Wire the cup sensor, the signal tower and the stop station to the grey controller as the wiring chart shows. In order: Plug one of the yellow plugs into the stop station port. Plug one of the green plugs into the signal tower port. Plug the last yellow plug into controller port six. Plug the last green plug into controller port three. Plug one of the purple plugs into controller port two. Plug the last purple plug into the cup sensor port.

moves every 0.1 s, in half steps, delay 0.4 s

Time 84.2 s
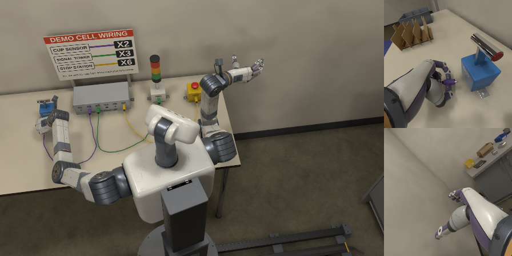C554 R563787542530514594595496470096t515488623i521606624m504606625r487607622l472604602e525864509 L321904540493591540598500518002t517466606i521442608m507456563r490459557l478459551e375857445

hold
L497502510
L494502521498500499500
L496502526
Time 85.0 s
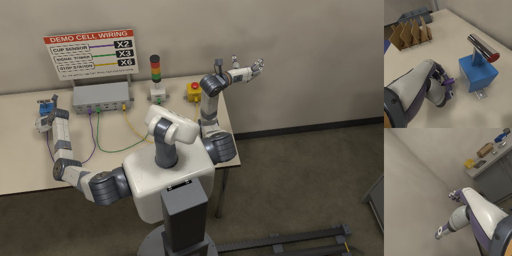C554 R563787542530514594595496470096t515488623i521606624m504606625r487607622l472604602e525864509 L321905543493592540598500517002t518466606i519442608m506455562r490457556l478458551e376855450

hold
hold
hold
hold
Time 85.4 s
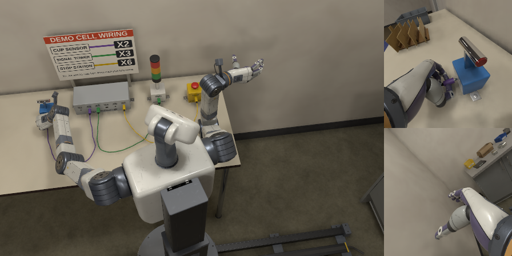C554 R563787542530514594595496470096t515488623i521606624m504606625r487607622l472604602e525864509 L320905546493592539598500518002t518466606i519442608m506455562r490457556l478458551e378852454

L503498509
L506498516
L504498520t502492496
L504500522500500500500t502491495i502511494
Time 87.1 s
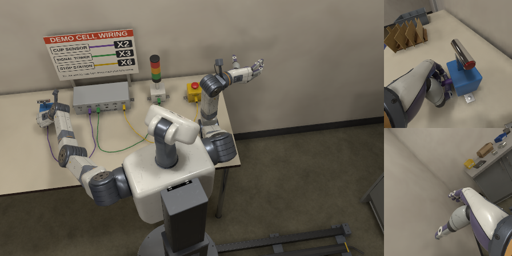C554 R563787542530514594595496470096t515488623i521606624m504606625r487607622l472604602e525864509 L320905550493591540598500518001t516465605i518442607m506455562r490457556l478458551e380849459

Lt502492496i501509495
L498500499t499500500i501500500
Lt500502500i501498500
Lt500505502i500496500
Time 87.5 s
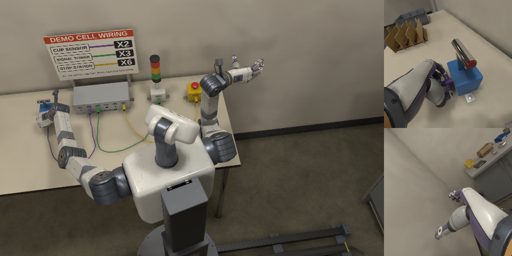C554 R563787542530514594595496470096t515488623i521606624m504606625r487607622l472604602e525864509 L320905550493592540598500518001t518465605i519442608m506455562r490457556l478458551e380849458

L499494496t500509501i499490499m500501503r500501502l500501501
L502480488t500509501i498490499m500501507r500504504l501503503
L503466476502500499500t500505500i499494500m500501509r500501505l500501504
L500456465504500499500i499499500r500501503l500501503e463522441
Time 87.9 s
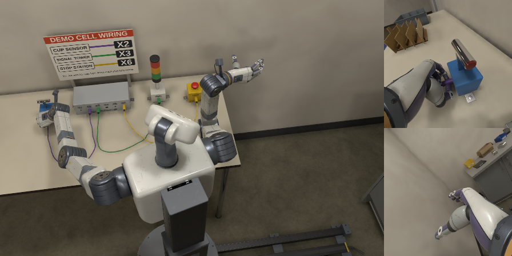C554 R563787542530514594595497470096t515488623i521606624m504606625r487607622l472604602e525864509 L320905549493592539598500518004t517467606i519440608m506455562r490457556l478458551e380849459

L498448451510500501500m500500505r500499505l500499504e457526422
L496438438514502502500t500499500l501501504e452526404
L494432423518502503500l501501504
L492432414522502504500r500500502
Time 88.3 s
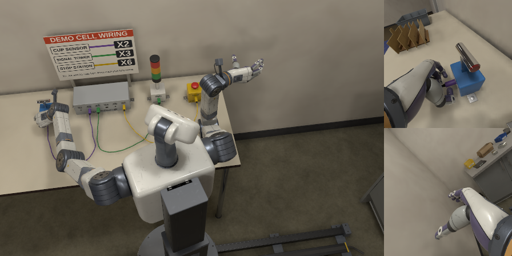C554 R563787542530514594595496470096t515488623i521606624m504606625r487607622l472604602e525864509 L320900546493591540598500518017t517476607i518430608m507457570r490459560l478460554e376853451

L492436408524502503500
L490440407524502503500r500501501
L490446409522502503500r500501501
L492450416522504503500e476478386
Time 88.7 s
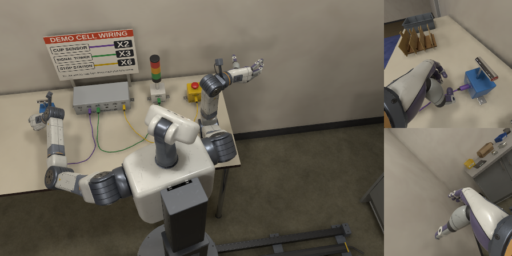C554 R563787542530514594595496470096t515488623i521606624m504606625r487607622l472604602e525864509 L319887533491586550598500517016t517475607i517431608m506457574r490459564l479461559e366858429

L494458431518504503500
L495470453512502502500
L499484475508500500500
L498494491
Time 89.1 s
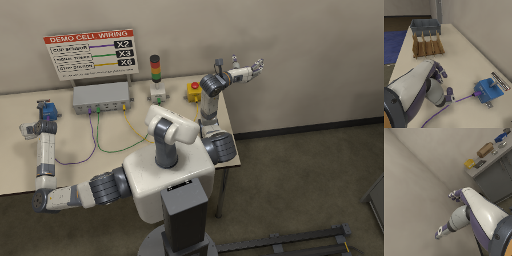C554 R563787542530514594595496470096t515488623i521606624m504606625r487607622l472604602e525864509 L317875515490577563599500516016t517475607i517431608m506457574r490460566l479461559e360857405

hold
L500502500
hold
hold
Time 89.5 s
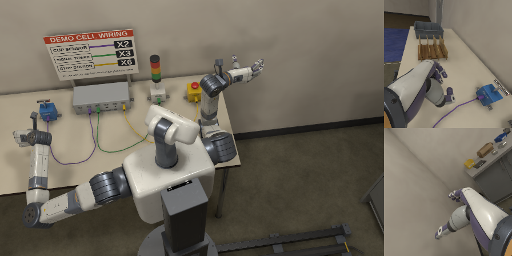C554 R563787542530514594595497470096t515488623i521606624m504606625r487607622l472604602e525864509 L316869506489571570599500515016t517475607i517431608m506457574r490460566l479461559e359854396

hold
L500500500
hold
hold
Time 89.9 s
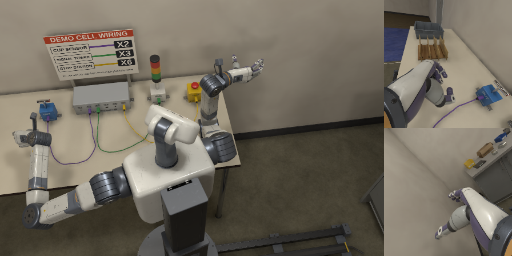C554 R563787542530514594595496470096t515488623i521606624m504606625r487607622l472604602e525864509 L316869506489571570599500515016t517475607i517431608m506457574r490460566l479461559e359854396

hold
hold
hold
hold
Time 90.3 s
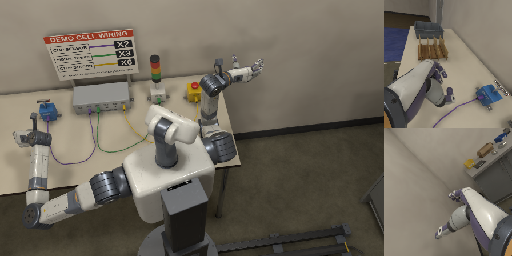C554 R563787542530514594595496470096t515488623i521606624m504606625r487607622l472604602e525864509 L316869506490571570599500515016t517475607i517431608m506457574r490460566l479461559e359854396

done
